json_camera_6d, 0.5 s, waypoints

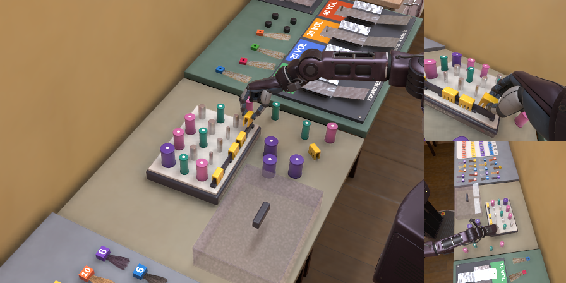R 97 -72 1423, -30 86 42, -88 -42 23, 11, tips 12 28 104, 20 52 105, 5 51 105, -8 35 47, -18 35 43. Base. Camera 1049, -1 -71 -70
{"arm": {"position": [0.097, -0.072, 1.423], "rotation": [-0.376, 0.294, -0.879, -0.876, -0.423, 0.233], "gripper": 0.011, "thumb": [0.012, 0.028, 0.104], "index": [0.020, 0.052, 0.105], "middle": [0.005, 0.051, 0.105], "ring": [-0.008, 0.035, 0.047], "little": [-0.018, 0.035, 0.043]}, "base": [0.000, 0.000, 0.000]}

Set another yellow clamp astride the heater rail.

{"arm": {"position": [0.098, -0.053, 1.443], "rotation": [-0.379, 0.295, -0.877, -0.877, -0.417, 0.238], "gripper": 0.000, "thumb": [0.014, 0.041, 0.100], "index": [0.019, 0.046, 0.103], "middle": [0.005, 0.044, 0.102], "ring": [-0.008, 0.035, 0.047], "little": [-0.018, 0.035, 0.043]}, "base": [0.000, 0.000, 0.000]}
